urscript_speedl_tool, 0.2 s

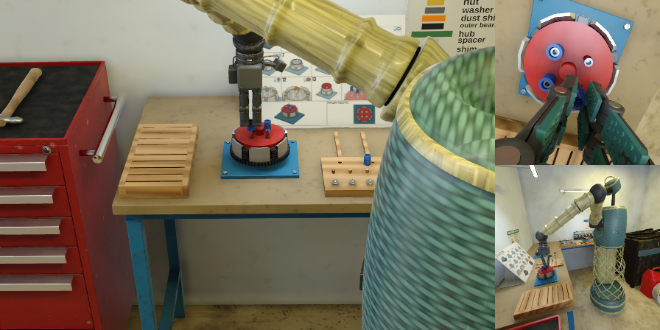R -12 760 1439, -1 100 0, -2 0 -100, 13. Base. Camera 895, -1 53 85, 100 3 0

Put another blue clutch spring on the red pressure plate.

speedl(in_tool([0.001, 0.001, 0.015, 0.00, 0.00, 0.00]), a=5)
rq_move(255)
set_base([0.000, 0.000, 0.00])
